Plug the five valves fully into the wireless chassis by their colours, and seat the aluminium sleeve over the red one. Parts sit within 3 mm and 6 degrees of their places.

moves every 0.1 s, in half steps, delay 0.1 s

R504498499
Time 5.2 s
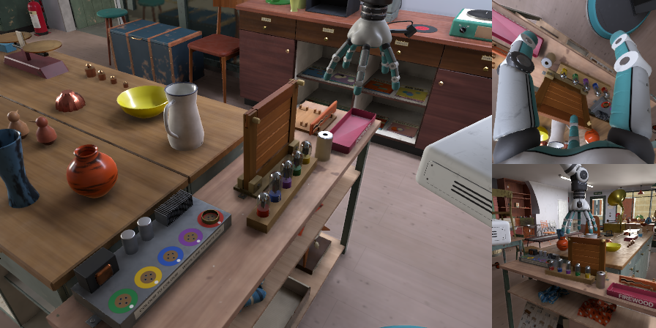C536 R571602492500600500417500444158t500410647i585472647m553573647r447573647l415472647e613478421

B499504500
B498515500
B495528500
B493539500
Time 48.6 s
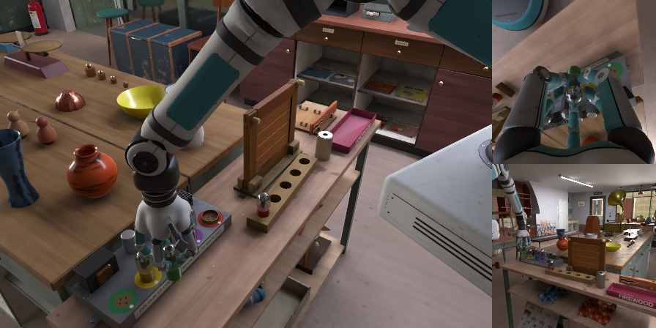C536 R453651379501600501412501547030t500478645i521493645m513519646r486518645l479494646e529520376

R403512471499518503500
R421510479499516503500
R443508486501512502500
R462506491501508502500
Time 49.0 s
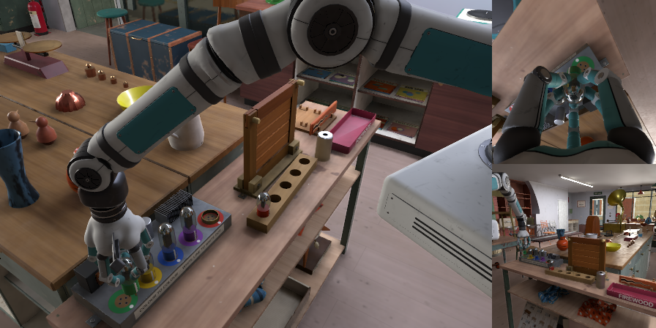C536 R436654374501600500418501557030t500478645i521493645m513519646r486518645l479494646e523534374

R481502495
R497498497499502503500
R502496499
hold
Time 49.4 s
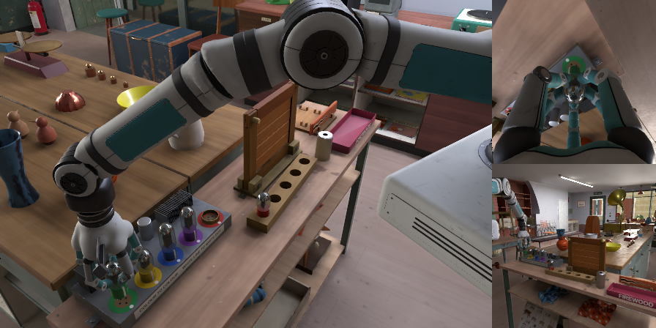C536 R432655373500600500420500559030t500478645i521493645m513519646r486518645l479494646e521541373

R503498501
R503506501
R504514500i455515457m469461453r529463457
R504518500
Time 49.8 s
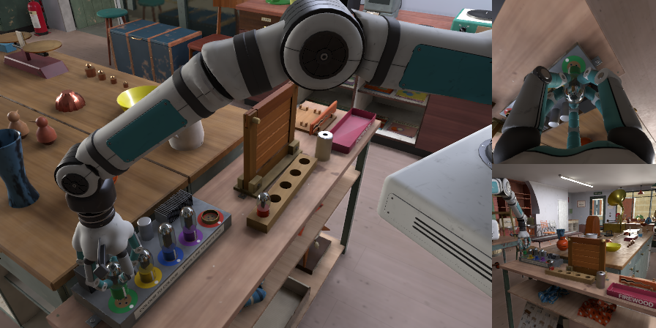C536 R432657373500600500420500559030t500478645i521493645m513519646r486518645l479494646e521542373

R504520499
R502520499
R502520499
R504524500
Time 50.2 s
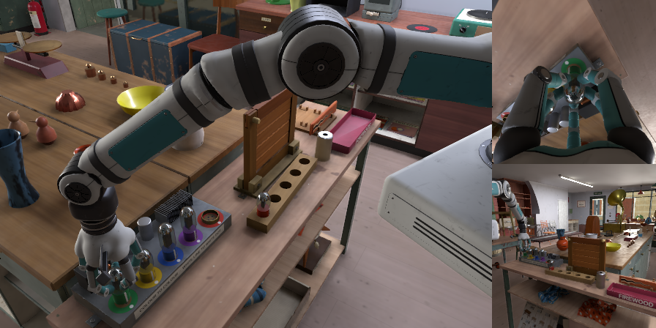C536 R432660373500600500420500559030t500478645i521494645m513519646r486518645l479494646e520544373

R506524500
R509528501
R509526501t500535473i455514455m471460454r528462456l547514453
R507526502
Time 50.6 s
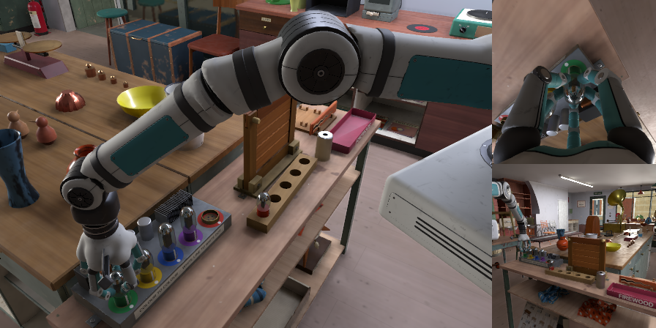C536 R432662373499600500420499559030t500478645i521494645m513519646r486518645l479494646e520546373

R507526502
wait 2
R505514502
R503504501
R503498501
